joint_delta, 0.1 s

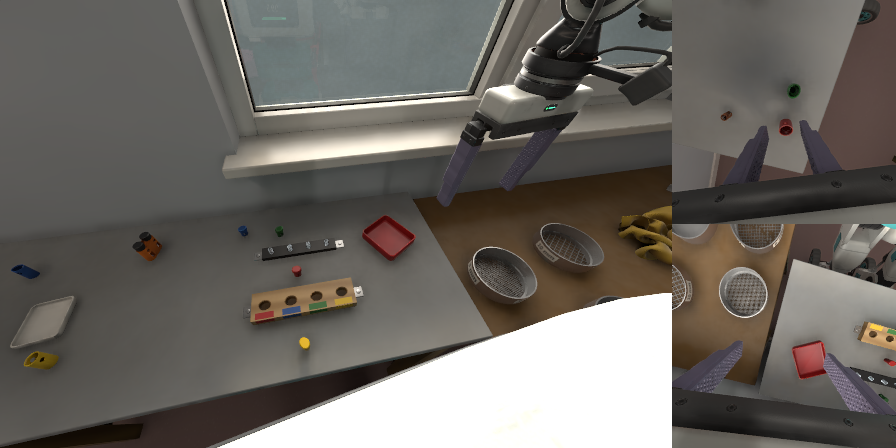R joints -13 118 23 115 -62 85 -147, 364 -362 224, 0 0 -100, 0 100 0, 128. L joints 87 75 -96 37 -83 84 -112, 368 737 56, 0 0 -100, -96 -29 0, 50. Torso joints 327. Base. Camera 144 -23 493, 62 -19 -76, -30 -95 0

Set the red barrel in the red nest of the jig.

L476504500503515481488500 B500500500
